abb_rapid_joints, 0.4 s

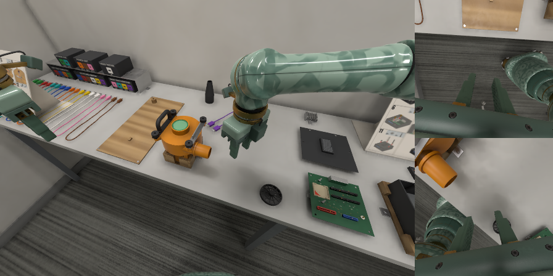R joints 114 29 -100 112 130 -101 73, 443 -90 954, 0 -2 -100, 64 -77 1, 39. L joints 112 75 -86 109 145 -130 53, 440 397 1022, 0 -1 -100, -48 -88 1, 30. Torso joints 259. Base. Head 0 48. Camera 179 0 1292, 67 0 -74, 0 -100 0
T_ROB_R: MoveAbsJ [113.5,28.6,-99.6,111.6,129.5,-100.6,72.7], vmax, fine, tool0;
T_ROB_R: g_MoveTo 38.9;
T_ROB_L: MoveAbsJ [112.2,75.0,-85.6,109.2,145.1,-129.6,53.1], vmax, fine, tool0;
T_ROB_L: g_MoveTo 30.5;
Set_torso [258.9];
Set_base [0.0,0.0,0.0];
Set_head [0.0,47.9];

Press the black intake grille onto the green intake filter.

T_ROB_R: MoveAbsJ [111.8,45.9,-102.7,128.4,123.5,-99.5,72.1], vmax, fine, tool0;
T_ROB_R: g_MoveTo 29.9;
T_ROB_L: MoveAbsJ [112.2,74.9,-85.6,109.1,145.0,-129.6,53.2], vmax, fine, tool0;
